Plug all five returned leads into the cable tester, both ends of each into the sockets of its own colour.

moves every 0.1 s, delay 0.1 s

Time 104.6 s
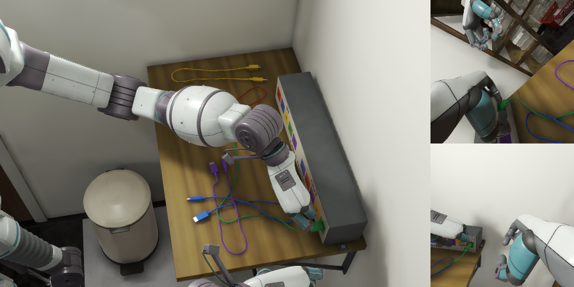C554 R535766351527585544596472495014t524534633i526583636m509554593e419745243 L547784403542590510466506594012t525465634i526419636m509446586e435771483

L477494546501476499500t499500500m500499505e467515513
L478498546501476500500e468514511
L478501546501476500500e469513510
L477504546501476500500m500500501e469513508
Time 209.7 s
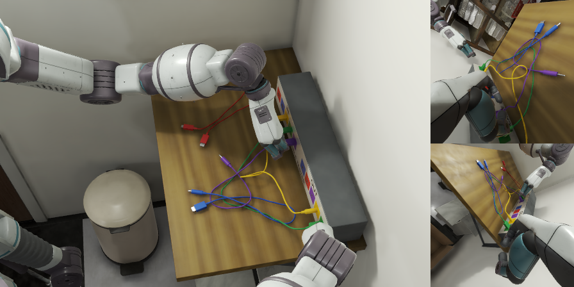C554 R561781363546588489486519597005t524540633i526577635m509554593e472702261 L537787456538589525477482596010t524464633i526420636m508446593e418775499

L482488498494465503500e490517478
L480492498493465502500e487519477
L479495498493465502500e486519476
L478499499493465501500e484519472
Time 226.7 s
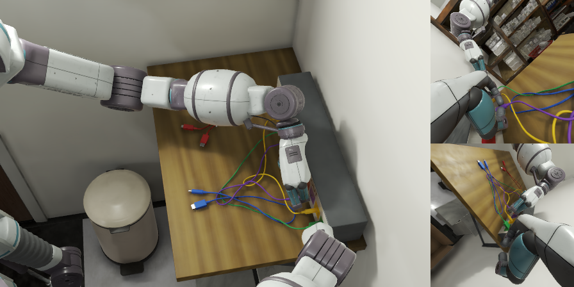C554 R561781363546588489486520597005t524540633i526577635m509554593e472702261 L547795414520596479491523597000t524455633i528429636m509444579e436768488

L505499503500497499500
L505499502t503491496
L505500501500499500500
L505500501
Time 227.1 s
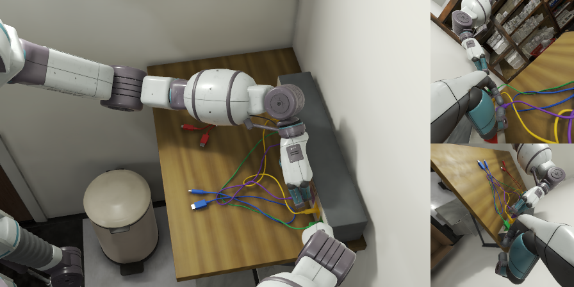C554 R561781363546588489486519597005t524540633i526577635m509554593e472702261 L548795415521596480489523597000t524455633i528429636m509444579e436768488

L504500500
L503501500
L503502499
L502500500
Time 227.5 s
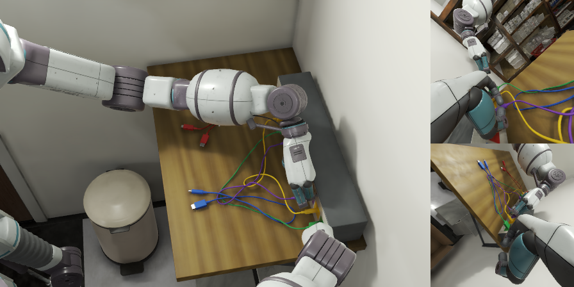C554 R561781363546588489486520597005t524540633i526577635m509554593e472702261 L550795415521596480489523597000t524455633i528430636m509444579e438768487

L501497501
L501498502
L500500503
L500501501
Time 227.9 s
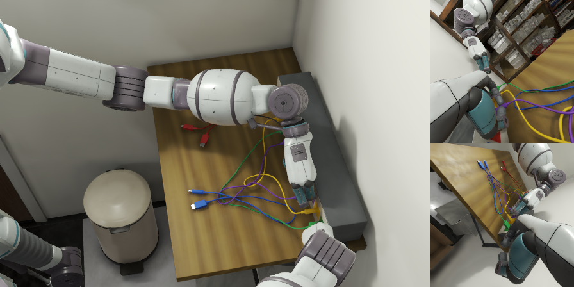C554 R561781363546588489486519597005t524540633i526577635m509554593e472702261 L551795416521596480489523597000t525455633i528430636m509444579e438767487

L501500500
L501500499
hold
hold
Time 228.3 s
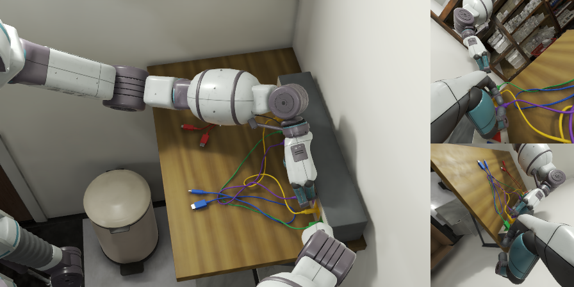C554 R561781363546588489486520597005t524540633i526577635m509554593e472702261 L551795416521596480489523597000t525455633i528429636m509444579e438767487

L501499499501498494500
L502498498502496489500i501510494
L502497498503496487500
L503496499503496487500
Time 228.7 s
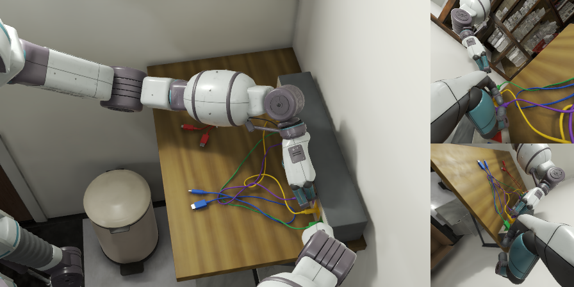C554 R561781363546588489486519597005t524540633i526577635m509554593e472702261 L552795415531594482487522597000t526455633i527430636m509444579e434770488

L504498500503496488500
L504501500502496489500
L503500500501498493500t500491496i502508495
hold
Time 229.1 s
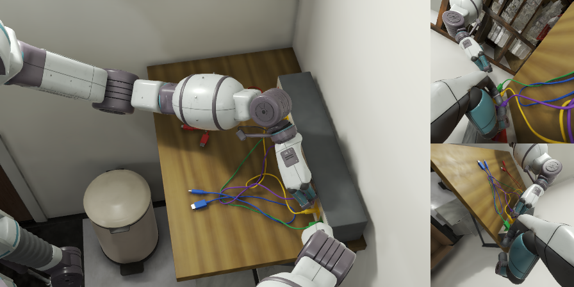C554 R561781363546588489486519597005t524540633i526577635m509554593e472702261 L554794415545588488486521597000t527456634i527430635m509444579e429773489

L501499501
Lt499490495i501509495
Lt499492496i501507496
L500500500t500497499i501502499
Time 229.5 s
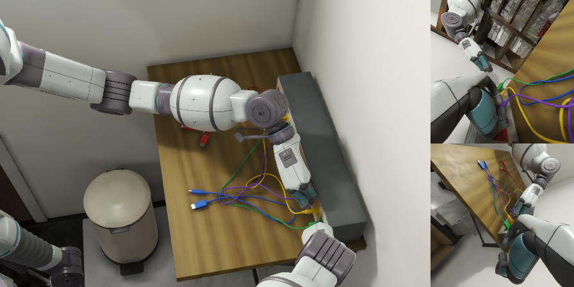C554 R561780363546588489486519597005t524540633i526577635m509554593e472702261 L554793415547587488486521597000t527456634i528430635m509444579e428774489

L500499500t500501500i501500500
Li500499500
L499500500t500501500
L495502499t500502500i499498500
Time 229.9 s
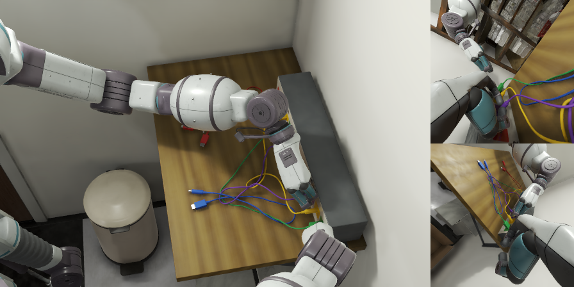C554 R561780363546588489486520597005t524540633i526577635m509554593e472702261 L554793415547587488486521597000t527457634i528430635m509444579e428773489

L491502498501499501500t501504500i500496500
L488503497502499501500
L487503496502499501500t500502500i500497500m500500501
L489503497502500501500t498500499i499498500m500501506
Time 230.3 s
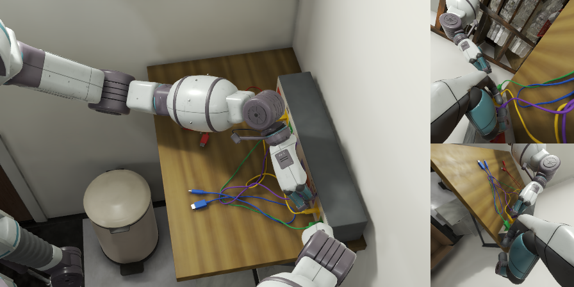C554 R561781363546588489486519597005t524540633i526577635m509554593e472702261 L550794415546588490485519597005t528460634i528426635m509444579e426775490

L492502497501500501500m500500507
L496501499t497499499m500500507
Lm500500507
Lm500501506
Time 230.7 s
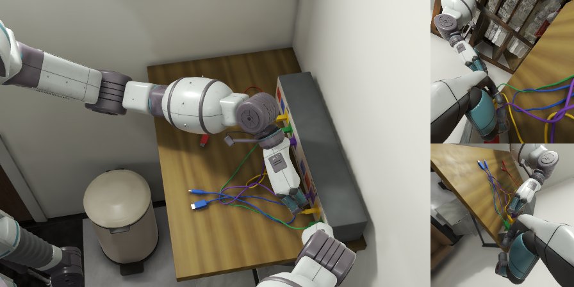C554 R561781363546588489486519597005t524540633i526577635m509554593e472702261 L547795414546589491484518597005t525460633i527424635m509444585e424775490

Lm500501505
Lt500498500i500502500
Lt500495500i500505500
L501500501501500500500
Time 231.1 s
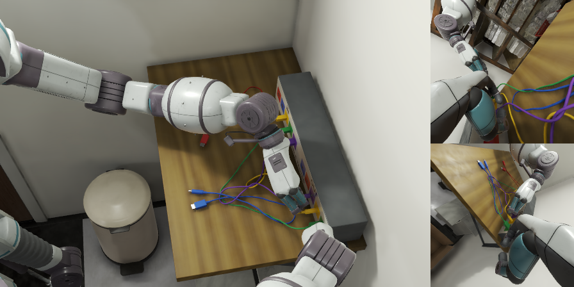C554 R561781363546588489486520597005t524540633i526577635m509554593e472702261 L547795414545589491484518597004t524459633i527424635m509446592e424775491

Lt500496500i501505500
Lt500497500i501505500
L502500500t500497500i501505500
L505499500t500501500i500502500
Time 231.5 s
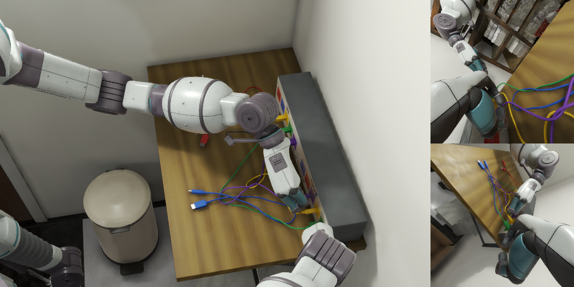C554 R561781363546588489486520597005t524540633i526577635m509554593e472702261 L547795414545589492484517597000t524454633i527430635m509446592e425775491

L506499501t501493497i501507496m500500499
L508499502t501485492i503514491m500501496
L508500502t501480489i504518488
L509500502m500500496
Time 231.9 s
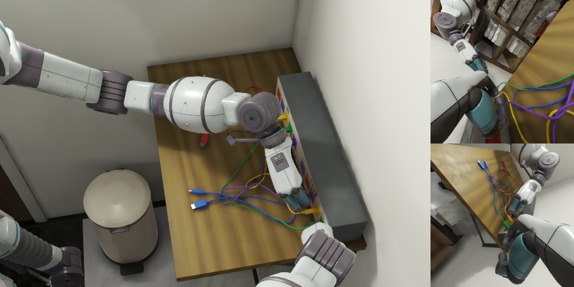C554 R561780363546588489486520597005t524540633i526577635m509554593e472702261 L548795414545589492485517597000t527453633i527433635m509446591e426775490

L509500502m500500496
L510499502i504518489m500500496
Lm500500496
hold
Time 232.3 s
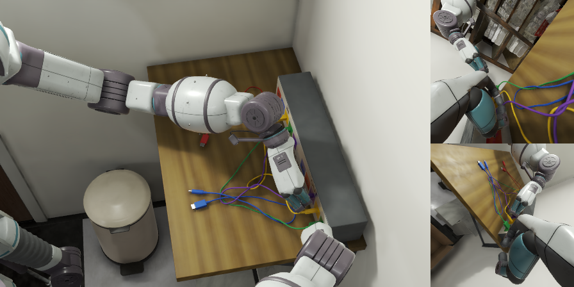C554 R561780363546588489486520597005t524540633i526577635m509554593e472702261 L550795414545589492485517597000t527452632i528433635m509446586e427774490

Lm500500496
hold
L509500503m500500497
L504500501t499488494i502511493m500500502
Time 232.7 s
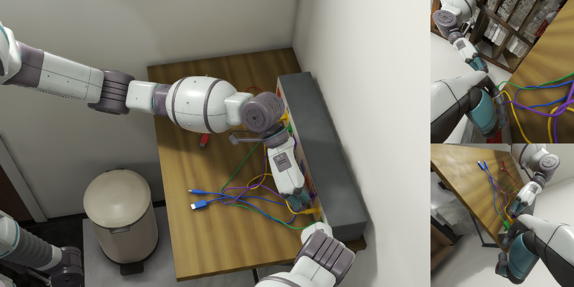C554 R561780363546588489486520597005t524540633i526577635m509554593e472702261 L550795414545589492485517597000t527452632i528433635m509446581e427774490

L499499500t498501499i500498498m500500508
L498499500t497510502i498488500m499500511
L497498499t497512503i498487501
L497495499t497512503i498489502m500500503
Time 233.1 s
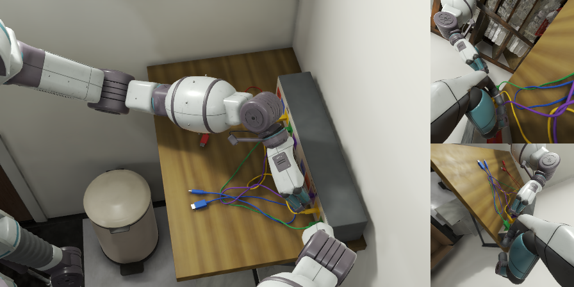C554 R561781363546588489486519597005t524540633i526577635m509554593e472702261 L549794414546589492484517597000t526454632i527430634m509446588e426774490

L496492500t499505500i499496501m500499502
L491488502t500501499
L485484504500498500500t501499499
L479483510500488500500m500500501
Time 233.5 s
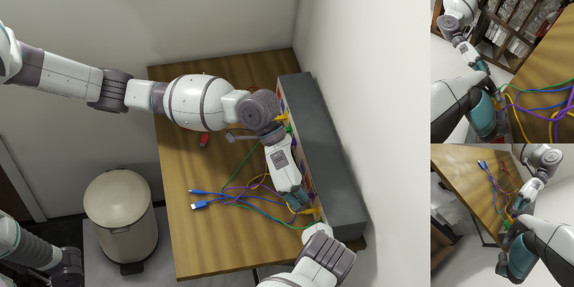C554 R561781363546588489486519597005t524540633i526577635m509554593e472702261 L547791414546589492484517597012t523465634i526419636m508446592e426774491

L475484515500476500500e469517502
L472487521500469500500e462523494
L472489524501467500500e463525487
L473491527501466500500e466524481
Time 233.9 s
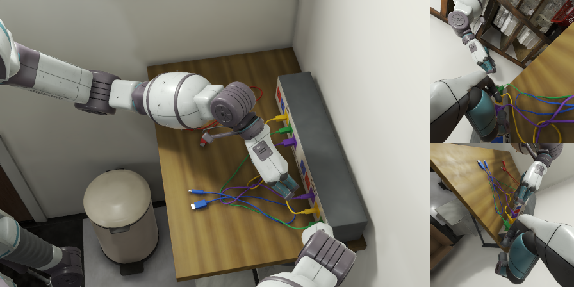C554 R561781363546588489486519597005t524540633i526577635m509554593e472702261 L537785421546589505458516589011t524464633i526419636m508446593e414780493

L474494529501465500500e469523474
L474496529502465500500e473521470
L474497529502465501500e478519467
L472500528502466501500
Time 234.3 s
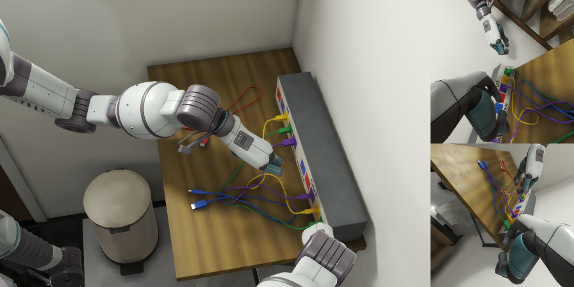C554 R561780363546588489486519597005t524540633i526577635m509554593e472702261 L526782434537589527421516559011t524464633i526419636m508446593e401789484

L473501528502466501500
L472503527502465501500e489512469
L472505527502465502500e497505486
L472505526502465502500e501502491
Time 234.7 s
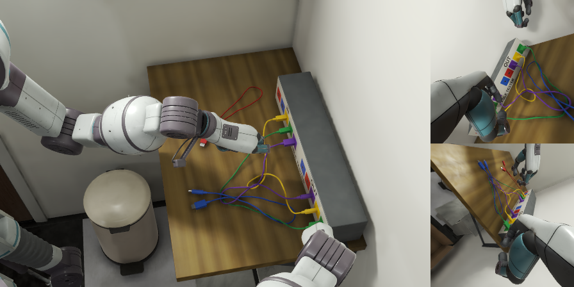C554 R561781363546588489486519597005t524540633i526577635m509554593e472702261 L514782447519589541402514516011t524464633i526419636m508446593e393795472

L473505527501466502500e501503484
L472507526501466502500e501505476
L472508525501466503500e502505472
L472508524501465503500e503505467
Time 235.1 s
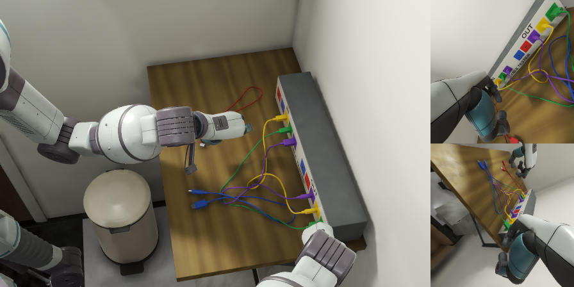C554 R561781363546588489486520597005t524540633i526577635m509554593e472702261 L502784459496589546406513468011t524464633i526419636m508446593e391797466

L473508525500465502500
L472510525500466503500e504503468
L473509526500466503500e505502452
L473509525500466503500e507500436
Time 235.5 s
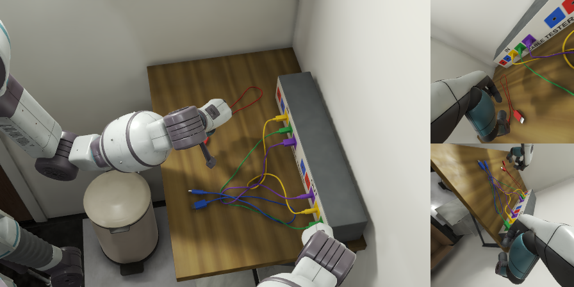C554 R561781363546588489486519597005t524540633i526577635m509554593e472702261 L488788471471589536437510423011t524464633i526419636m508446593e392799447

L473509523500467502500e510496435
L477509518501473502500e511494450
L484507513501481502500e511494466
L492504508501490502500e507496483
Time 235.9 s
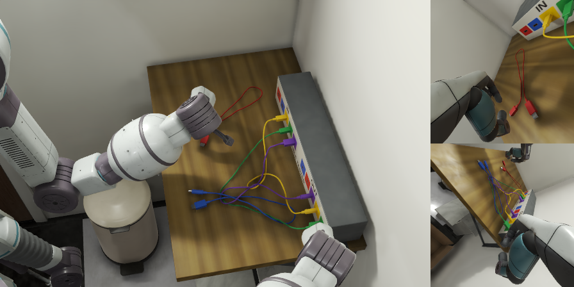C554 R561781363546588489486519597005t524540633i526577635m509554593e472702261 L478791479459589520471509405011t524464633i526419636m508446593e394798429

hold
hold
hold
hold
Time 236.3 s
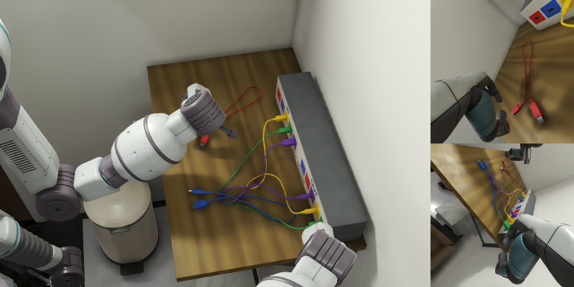C554 R561780363546588489486520597005t524540633i526577635m509554593e472702261 L475792481456588517480509402011t524464633i526419636m508446593e396797425

hold
L502509500500499500500
L504517500500498500500e498501504
L504521500500498500500e496502507
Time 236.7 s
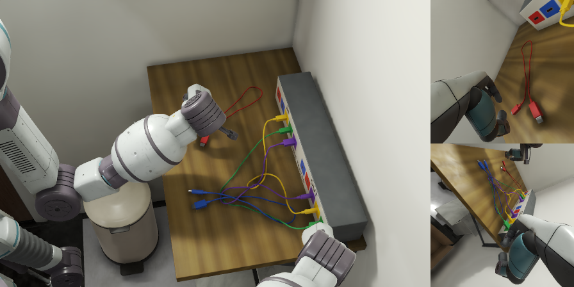C554 R561780363546588489486519597005t524540633i526577635m509554593e472702261 L476793480456588517480509402011t524464633i526419636m508446593e395797424

L504520501500498500500e496502508
L502518500e495502507
L501514500e494502507
L500511500e495502505
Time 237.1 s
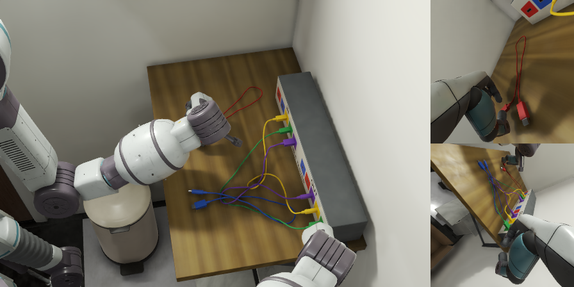C554 R561781363546588489486520597005t524540633i526577635m509554593e472702261 L477801481455588516483509402011t524464633i526419636m508446593e394798427

L500507500e497501503
L500504500e498501502
hold
hold
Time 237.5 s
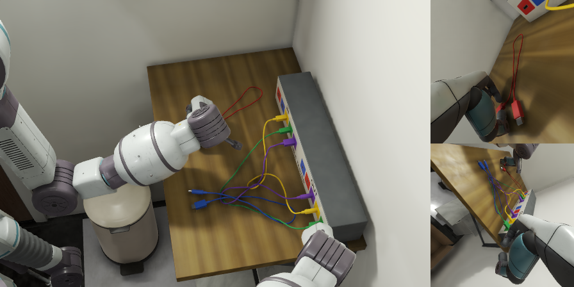C554 R561780363546588489486519597005t524540633i526577635m509554593e472702261 L477804480455588516483509402010t523463632i526419636m508446593e393798429

Lt501498501i501504500
L499502501t501497501i501505500
Li501505500
L500502500i501505500
L500502500t501498500i501505500
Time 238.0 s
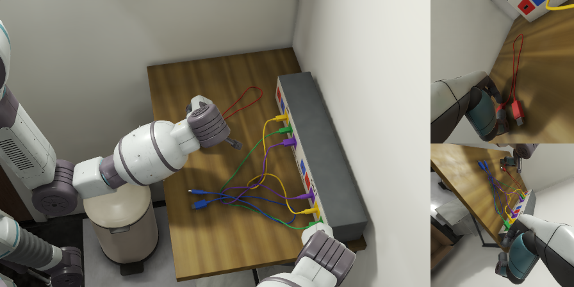C554 R561781363546588489486519597005t524540633i526577635m509554593e472702261 L477804481455588516483509402006t523461633i527423635m508446593e393798429

Lt501497500i500505500
Lt501497500i500505500
L500501499t501500500i500502500
L500494498t501498499i501503498m500500499e503498494
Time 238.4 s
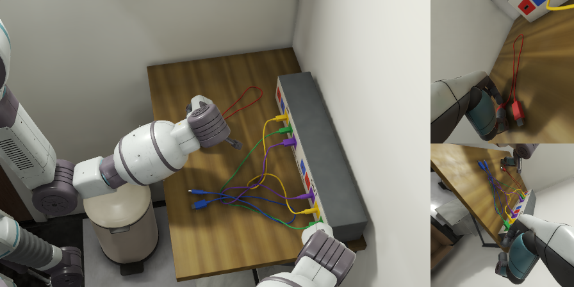C554 R561781363546588489486519597005t524540633i526577635m509554593e472702261 L477804481455588516483509402002t524459633i527428636m508446593e393798429

L501486497499502501500t501494497i501507496m500501496e506497491
L503478494500508503500t501491496i502508495e505498499
L505476492501516506500t500495498i500504498m500500496e500501512
L509475488501525509500t500496499i501504499m500500496e497503525
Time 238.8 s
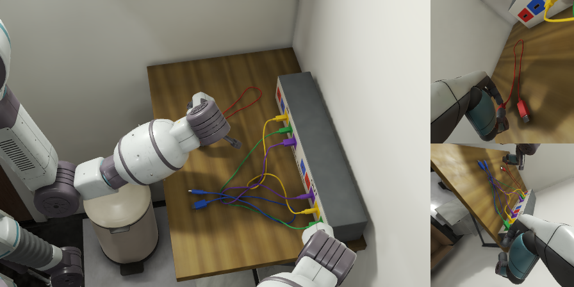C554 R561781363546588489486519597005t524540633i526577635m509554593e472702261 L478798479454587519475509403000t524458632i527429634m508446589e394798428

L512475484501531511500t500495499m500500496e498503532
L515478479500533511500t501494498i501506498m500500496e500502534
L517483476498534511500t501493497i501507497m500500496e502501527
L520487474497534510500t501492497i501508496m500500496e503499517
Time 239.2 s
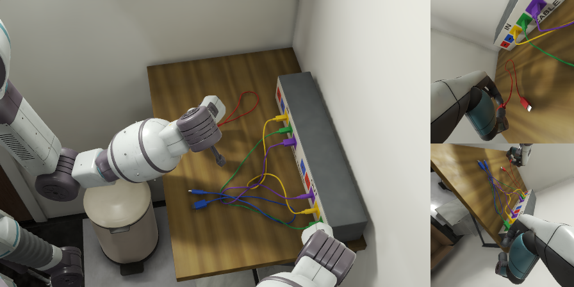C554 R561781363546588489486520597005t524540633i526577635m509554593e472702261 L483787472455579541436503424000t524458633i527429635m509446584e394799440

L520491473496534509500t501491496i502509495m500500496e502499510
L522492473495534507500t501490496i502510495m500499497e502499508
L523494474493534506500e505498517
L524495474492535504500t502489495i502511494m500498498e505498520
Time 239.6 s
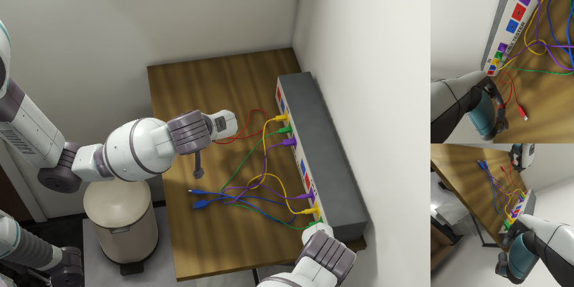C554 R561781363546588489486519597005t524540633i526577635m509554593e472702261 L493784462469577556408490463000t524458633i528429635m509445580e395798446

L525496475492535503500e504498517
L525497475492535501500e503498516
L527496476491535498500e505494538
L527498477490535497500e506489559
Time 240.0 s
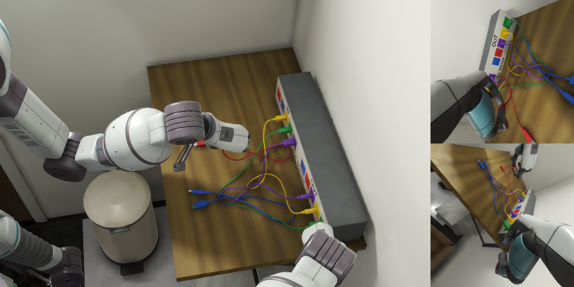C554 R561780363546588489486519597005t524540633i526577635m509554593e472702261 L504782451495581558402484513001t524458633i528429635m509444578e398797453

L527499479490535496500e504488554
L528501480490535494500
L528502480490534493500
L528502480491534491500
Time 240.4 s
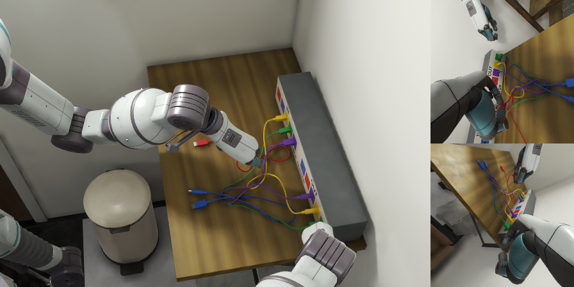C554 R561781363546588489486520597005t524540633i526577635m509554593e472702261 L516782441525587543420494560001t524458633i528429635m509444578e400793473

L529502482492534490500
L529506484493534489500e503487531
L529507486493534488500e508486529
L528509487494533488500e512485526
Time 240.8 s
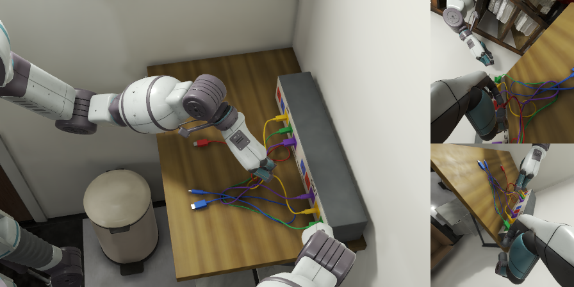C554 R561780363546588489486520597005t524540633i526577635m509554593e472702261 L529784432551584516457509590001t524458633i528429635m509444578e402788485

L528510490495530489500e517485520
L528511491497519493500
L527513492498508497500
L522513493
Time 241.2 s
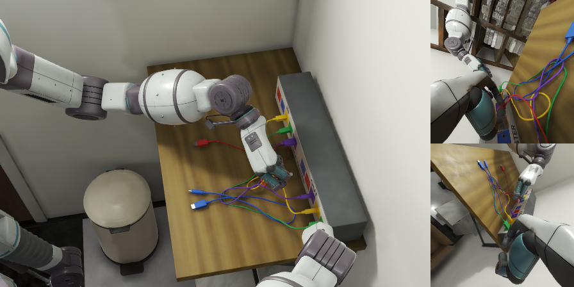C554 R561780363546588489486520597005t524540633i526577635m509554593e472702261 L541788426562578492492517598001t524458633i528429635m509444578e409783492

L516509496
L508505499
Lt501492497i500508496
Lt501495499i500505498
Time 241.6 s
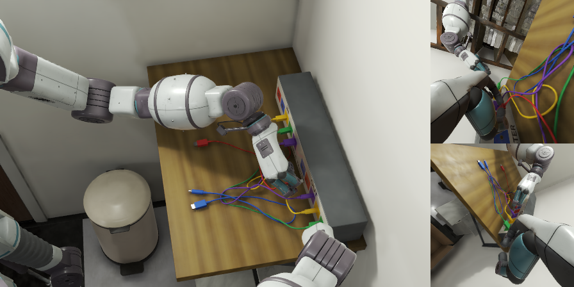C554 R561781363546588489486520597005t524540633i526577635m509554593e472702261 L546791425562578491492518598001t524458633i528429635m509444578e413782489

hold
Lt501495498
L500501500500500501500
L502501500499499505500
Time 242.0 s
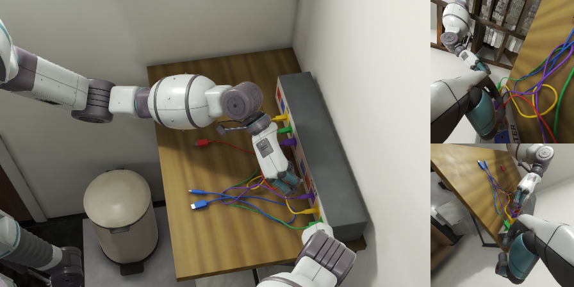C554 R561781363546588489486519597005t524540633i526577635m509554593e472702261 L546791425562578491492518598001t524458633i527429636m509444578e413782489

L503502501498497509500
L504502501498497511500
L504503501498497512500
L505501501497497512500
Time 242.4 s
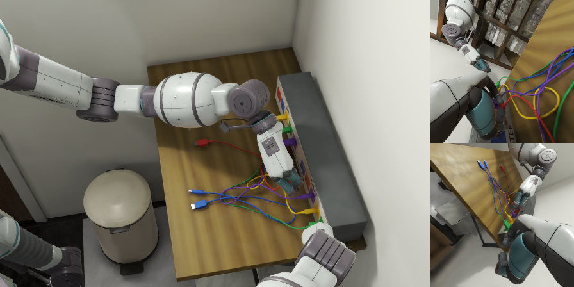C554 R561781363546588489486520597005t524540633i526577635m509554593e472702261 L547792425553585491487518597001t524458633i527429636m509444578e417781489

L504502501497497511500
L504501501499498507500
L504500501
L503500500
